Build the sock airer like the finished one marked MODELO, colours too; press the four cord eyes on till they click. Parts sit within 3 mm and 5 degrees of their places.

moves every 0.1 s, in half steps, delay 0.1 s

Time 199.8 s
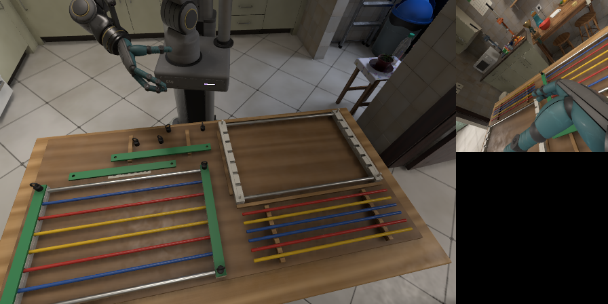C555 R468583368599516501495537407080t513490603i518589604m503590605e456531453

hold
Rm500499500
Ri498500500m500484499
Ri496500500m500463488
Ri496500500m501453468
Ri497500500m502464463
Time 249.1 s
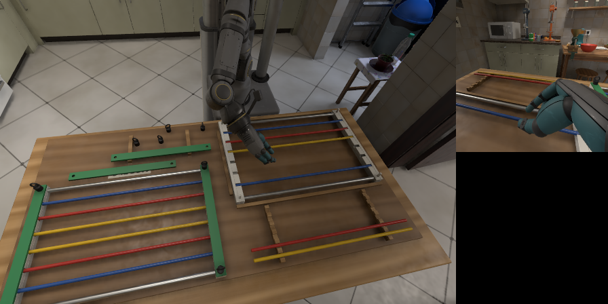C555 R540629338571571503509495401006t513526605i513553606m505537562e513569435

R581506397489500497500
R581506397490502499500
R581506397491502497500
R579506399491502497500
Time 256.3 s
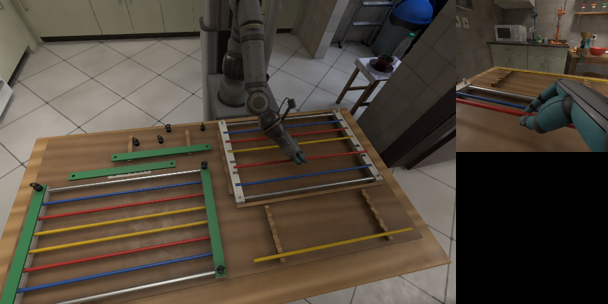C555 R565639346571570499509489401000t513531605i513548606m505534560e517569437

R501510496501500496500
R503516494501500493500
R504516496
R503518497501500496500
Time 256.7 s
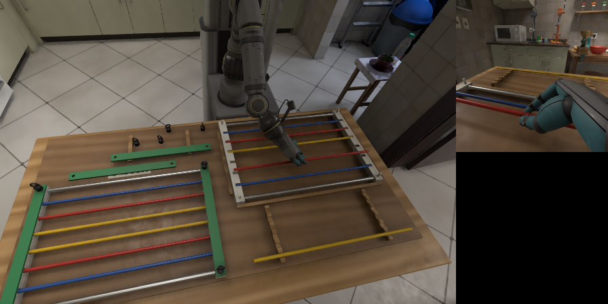C555 R566641345573569499509490401000t513531605i513548606m505534560e517569435

R501516499
R499514499
R496510499
R494506497
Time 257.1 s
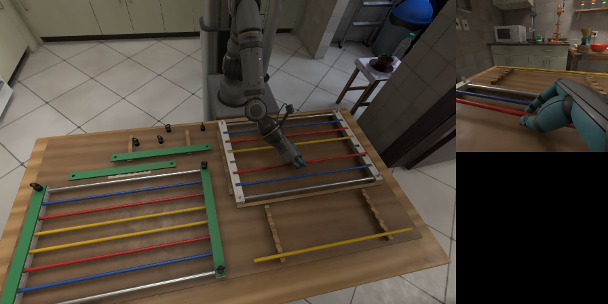C555 R566644345574567500509490401000t513531605i513548606m505534560e516570432

R493504499
R496506499499500501500
R499510499500500503500
R500510500500500503500
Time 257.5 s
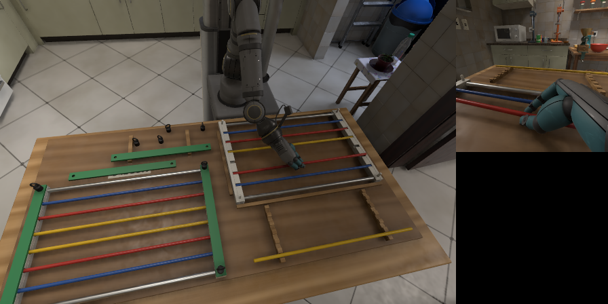C555 R565645345574567500509490401000t513531605i513548606m505534560e516570431

hold
hold
hold
Ri500498500m500499500
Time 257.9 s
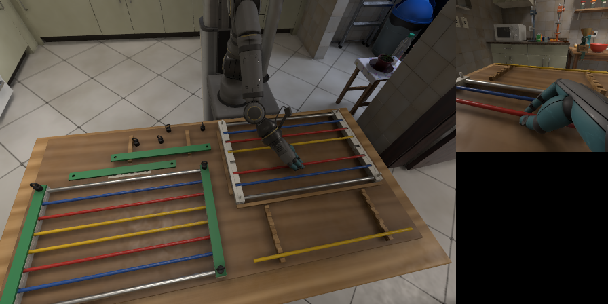C555 R565646345573568500509490401000t513531605i513548606m505534560e516570431

R499502499t500501500i500499500
Rt500499500i500501500m500501500
R500500497t500498500m500501500
Rt500498500i500502500
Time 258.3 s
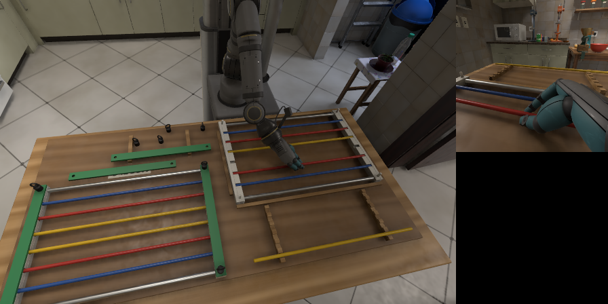C555 R565647345573568500509490401000t513530605i513549606m505533560e515570431

R500492500t500497500i499503500
R500476500t500496500i499506500
R500458497t500497500i499504499m500501501
R502438480497500500500i500502499
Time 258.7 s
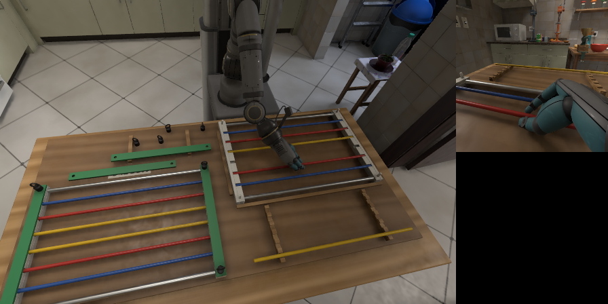C555 R565645345573568500509490401003t513527605i513551606m505534560e516570432

R507428460494500500500
R514444427490500499500m500501501
R521466402490500499500
R524488385489502497500m500501501
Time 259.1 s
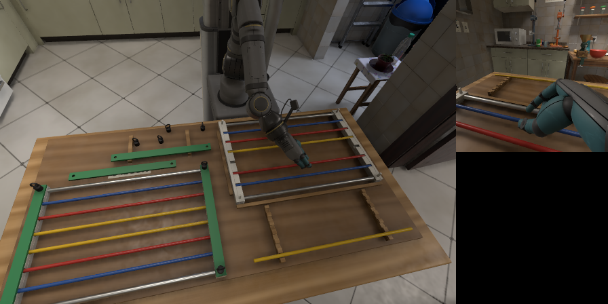C555 R567634339573569498509487401006t513526605i513553605m505535561e516570433

R524496379487502499500i500499500
R524500376487502499500
R524500376487502499500
R524500376484504499500
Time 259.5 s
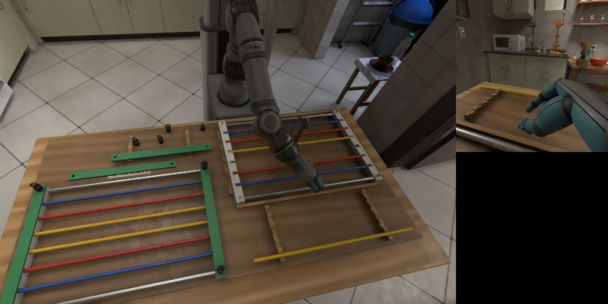C555 R571633319573568493509481402006t513526605i513553605m505536562e515577416

R524502379482506496500
R524508382482506496500
R521516391483504498500
R516532419492500500500
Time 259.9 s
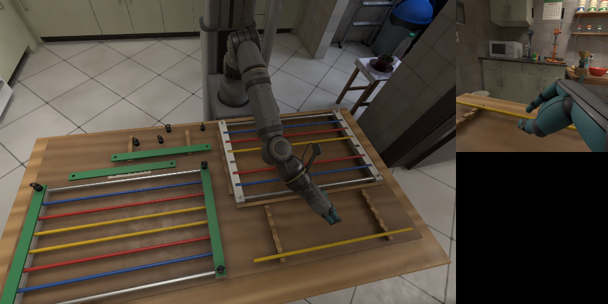C555 R575633298574566486507472404006t513526605i513552605m505536562e517589401

R510544452499498501500
R507536479
R503520491
hold
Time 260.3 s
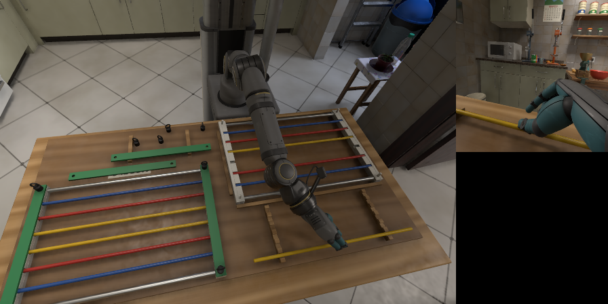C555 R577639287573566485508469405006t513526605i513552605m505536562e521602393

hold
hold
R497514500
R497526497
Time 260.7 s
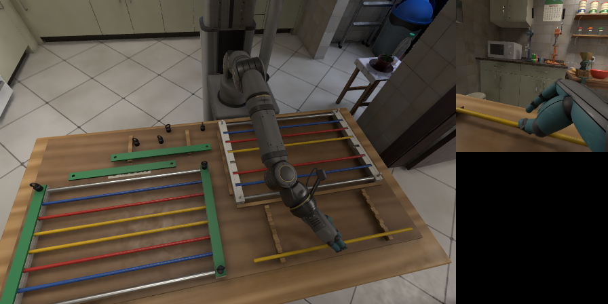C555 R577640287573566484508469405006t513526605i513552605m505536562e521602392

R497534497
R499528499500498500500
R499518501
hold
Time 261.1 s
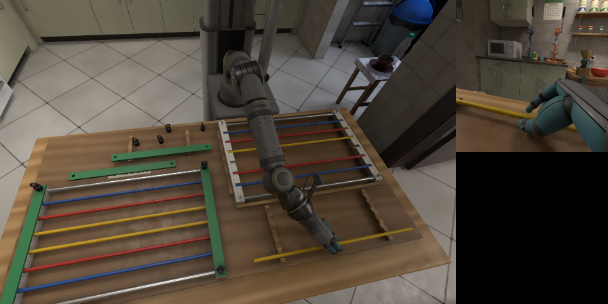C555 R577645286574566485508469405006t513526605i513552605m505536562e520605391

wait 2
Rt500503500i500497500
Rt500506500i500495500
hold
Rt500505500i501495500
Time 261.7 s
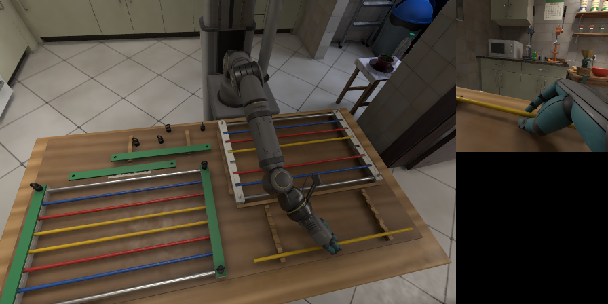C555 R577646286574566485508469405003t513528605i513550606m505536562e520605391

Rt500505500i500499500
Rt500503499i500496499m500501499
Rm500500498
Rm500500498
Ri501497499m500500498
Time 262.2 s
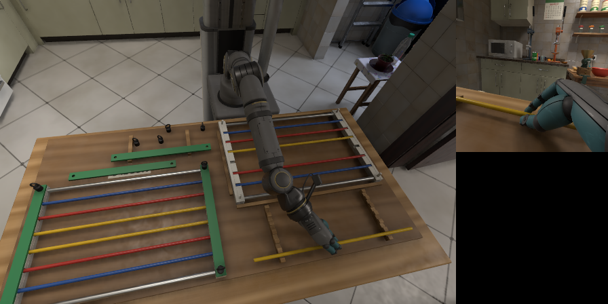C555 R577646286574566485508469405000t512531605i513548606m505536561e520605391

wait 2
Rm500499500
Ri500497499
hold
Rm500499500
hold
Rt501503499
hold
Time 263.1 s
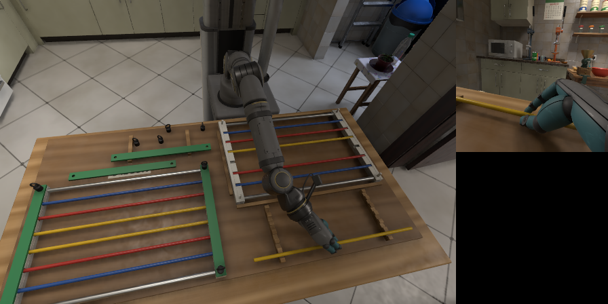C555 R577646286574566485508469405000t512531605i513548606m506535560e520605391

hold
hold
R499480499
R499460501
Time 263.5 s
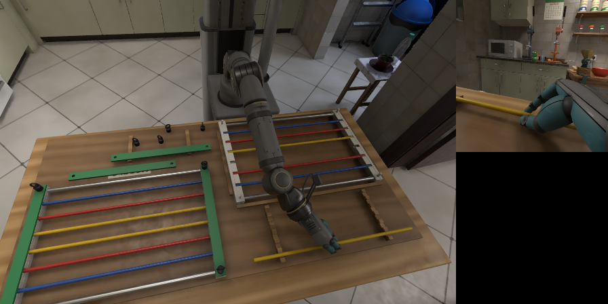C555 R577646286574566485508469405000t513531605i513548606m506535560e520605391

R495432514504500501500
R491420533509500503500
R486430564513500501500
R480456594514500502500
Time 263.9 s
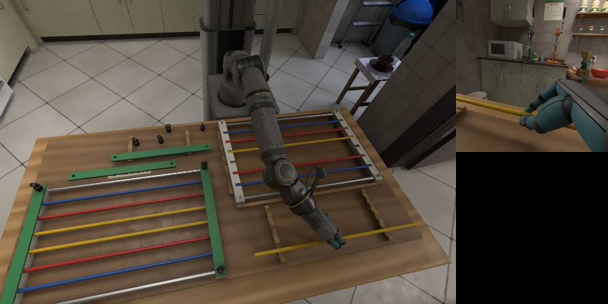C555 R577637288573567486509471405000t513531605i513548606m506535560e521599394

R476480615516500504500
R475492622516500504500
R475500625517498502500
R475502625517498502500
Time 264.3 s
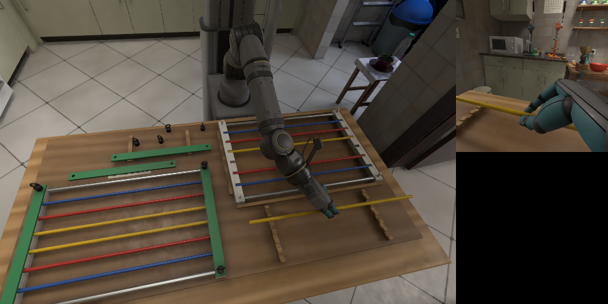C555 R573631306572569491508479403000t513531605i513548606m506535560e518583408

R475502625518498504500
R474500624517498505500
R474500624517498505500
R474502624517498502500
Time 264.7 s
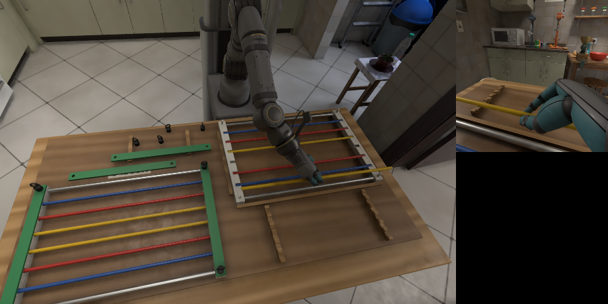C555 R569631328571570498509489401000t513531605i513548606m506535560e517573425

R475510619517498502500
R476520610517500502500
R484538581514498502500
R490550548511498503500
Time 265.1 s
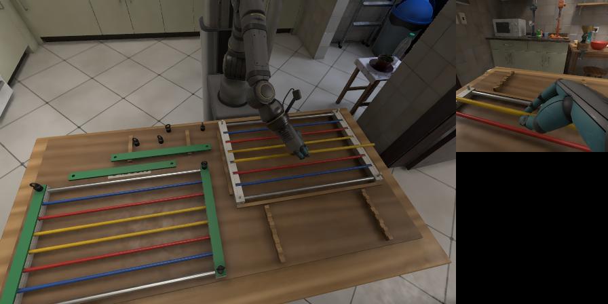C555 R565633349570571505509498400000t513531605i513548606m506535560e518568442

R496540518
R499522504
R499506501501500501500
hold
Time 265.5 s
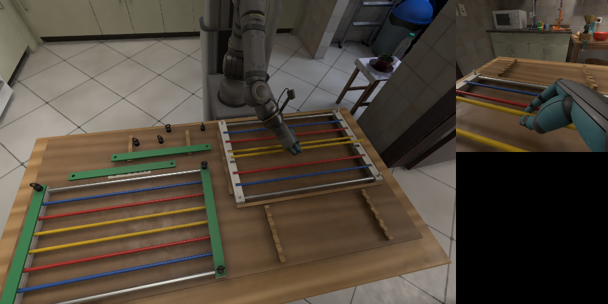C555 R564639355569571509510503401000t513531605i513548606m506535560e519568444

R499500499
R500502497
R504512496
R507522496500498497500
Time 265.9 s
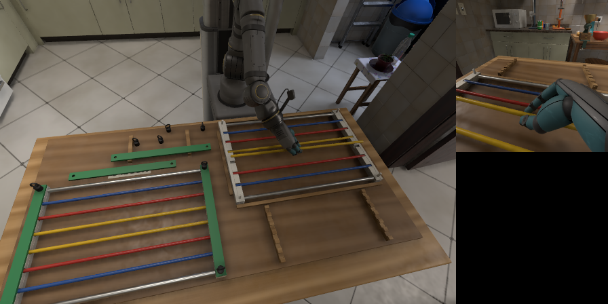C555 R564639355569572509509503401000t513531605i513548606m506535560e519568444

R506526497
R501524499
R499514499
R496510499
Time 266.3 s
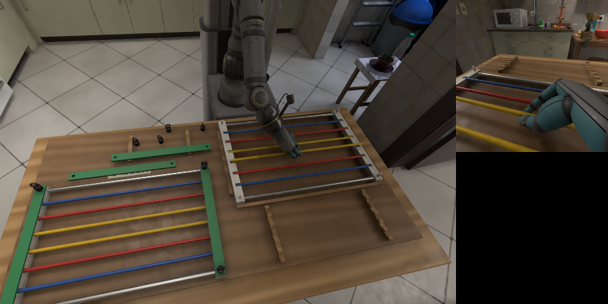C555 R565643355570571510510503401000t513531605i513548606m506535560e518568441

R493506496
R491504497
R494506497500500503500
R499510499
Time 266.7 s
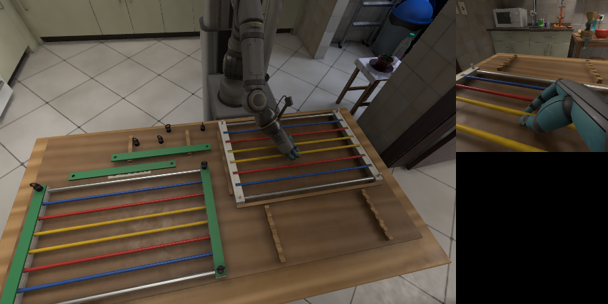C555 R564645354570571510510503401000t513531605i513548606m506535560e518568440

R500510500500500503500
hold
R500500500
hold
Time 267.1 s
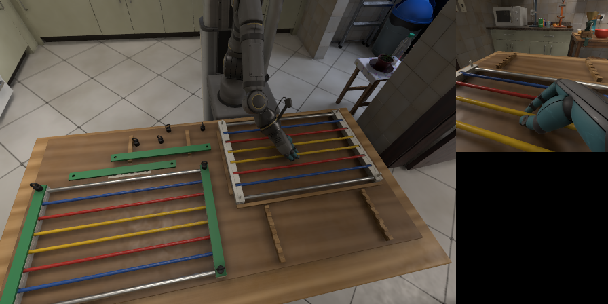C555 R564646354569572510510503401000t513531605i513548606m506535560e518568439

hold
R499500499t500502499i500498499m500499500
R499502499t500501500i500499500
Rt500499500i500501500m500501500
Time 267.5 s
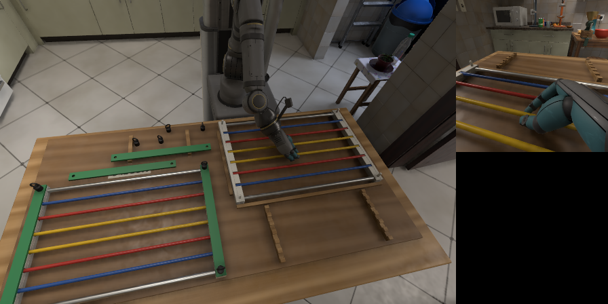C555 R564646354569572510510503401000t513531604i513548606m506535560e518568439

Rt500499500i500501500m500501500
R500498500t500498500i500502500
R500494500t500497500i499503500
R500478500t500494500i499506500
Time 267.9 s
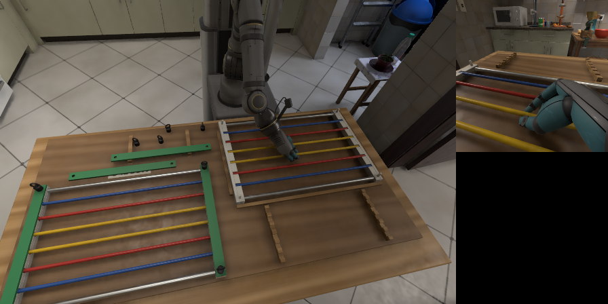C555 R564647354569572510510503401001t513529605i513549606m506535560e518568439

R499460499t500489500i499511500m500500501
R499434499t500490500i500510500
R499418499m500501501
R500414500m500501501
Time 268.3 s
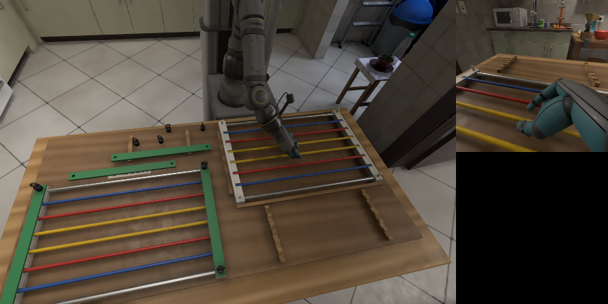C555 R564641354569572509510503401014t513520605i512559606m506535561e518568443

R499424499
R499450499m500500501
hold
hold
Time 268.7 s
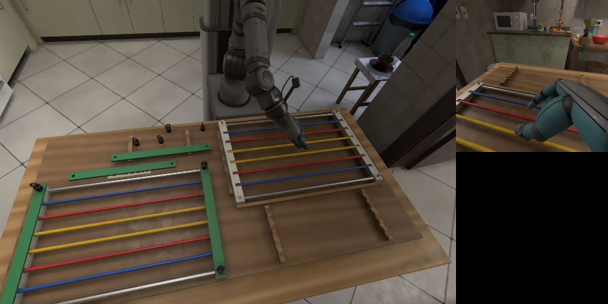C555 R564628354569572509510503401019t513517605i513562606m506536562e519568449

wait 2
R500500500
hold
B498495500
B493486500
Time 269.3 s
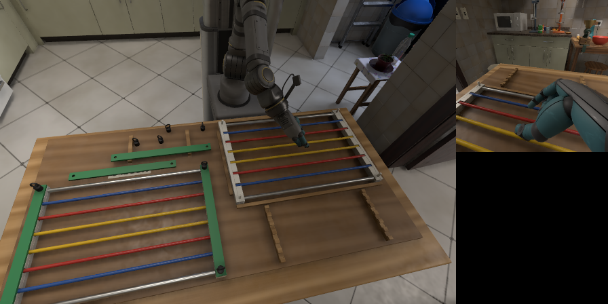C555 R564627355569572510510503401019t513517605i513562606m506536562e519568449

R496498499500500500500 B488475500
B483465500
B479457500
B476450500
